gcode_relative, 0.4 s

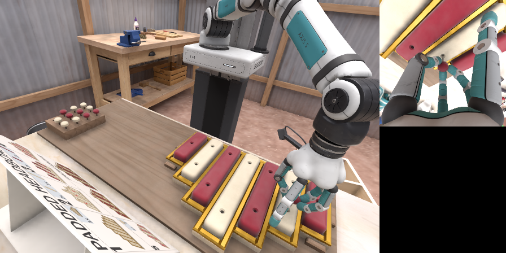R 566 502 111, 0 0 -100, 0 100 0, 19, tips 0 -18 146, 100 -32 140, 10 15 146, -10 14 146, -89 -29 145. Base. Camera 961 424 474, -73 -41 -54, -54 84 9

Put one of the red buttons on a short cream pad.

G91 G1 X0.3 Y0.1 Z-22.2 A0.0 B0.0 C0.0 S4.6
